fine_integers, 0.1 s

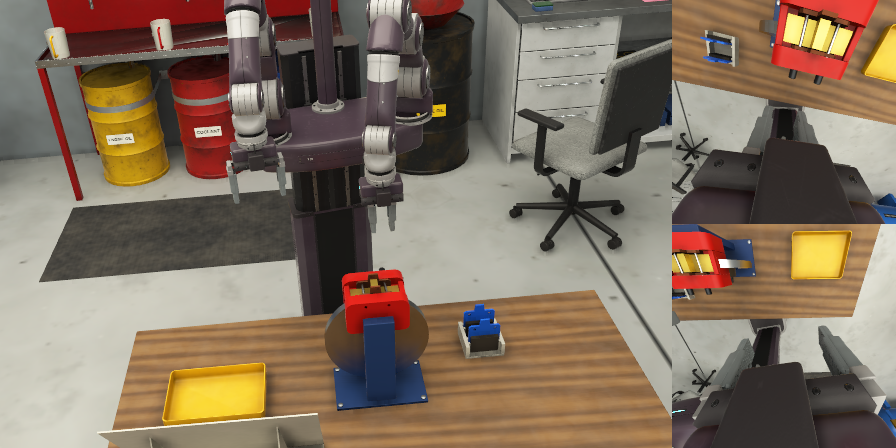R 331 -248 506, 0 0 -100, 0 -100 0, 94. L 371 24 386, -1 1 -100, -14 -99 0, 33. Base. Camera 1743 -353 1311, -83 16 -54, 23 97 -6
33098,-24827,50571,31414,-1,-11,9400,37146,2381,38645,-31290,2137,106,3264,0,0,0

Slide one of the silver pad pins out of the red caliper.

33130,-24839,50556,31421,-1,-22,9400,38015,1515,34055,-31302,2547,-65,3264,-5,3,0
